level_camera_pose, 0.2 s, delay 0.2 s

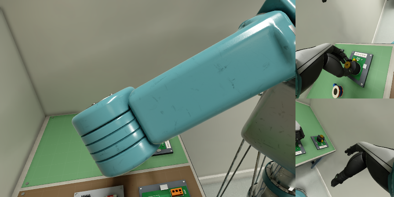R 227 353 630, 0 100 0, -56 0 83, 96, tips 15 -12 123, 21 106 124, 4 106 125. L 8 513 515, -1 100 0, -41 -1 -91, 28, tips 16 -25 125, 23 -68 125, 6 -68 126. Base. Camera 1434, -1 56 83, 100 1 0
R557588407500600500444500583096t500500500i500500500m500500500 L502628379499600500459499409028t500500500i500500500m500500500 B500500500

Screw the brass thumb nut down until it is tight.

R557588408 L502628379500600500516500401028i500499500
